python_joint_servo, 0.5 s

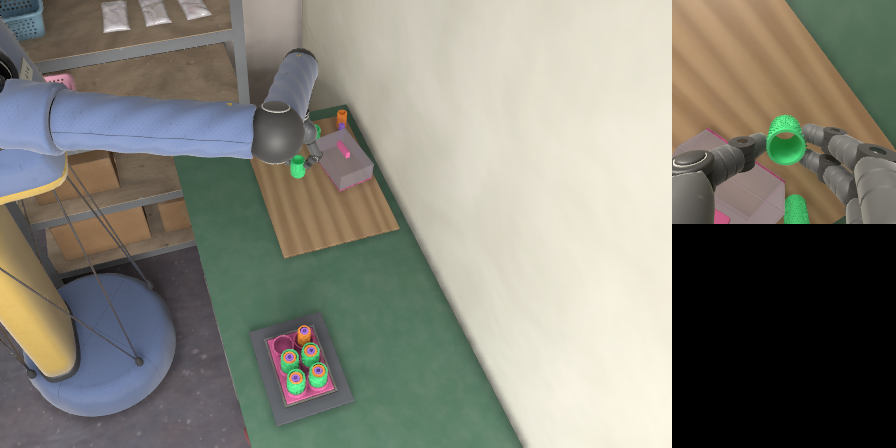R joints 90 27 -112 94 -68 -2 24, 777 -108 966, 0 0 -100, -67 74 0, 34, tips 0 -29 176, 15 28 178, -15 27 178. Torso joints 900. Camera 334 -1280 2363, 26 53 -81, 92 -38 5
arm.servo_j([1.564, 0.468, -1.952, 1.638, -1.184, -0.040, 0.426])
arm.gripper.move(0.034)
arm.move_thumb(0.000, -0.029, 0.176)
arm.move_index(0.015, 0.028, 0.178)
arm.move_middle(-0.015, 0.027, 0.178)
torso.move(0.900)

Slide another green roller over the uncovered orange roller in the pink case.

arm.servo_j([1.611, 0.673, -1.991, 1.781, -1.178, -0.050, 0.353])
arm.gripper.move(0.019)
arm.move_thumb(0.000, -0.014, 0.171)
arm.move_index(0.015, 0.017, 0.175)
arm.move_middle(-0.015, 0.014, 0.174)
torso.move(0.898)
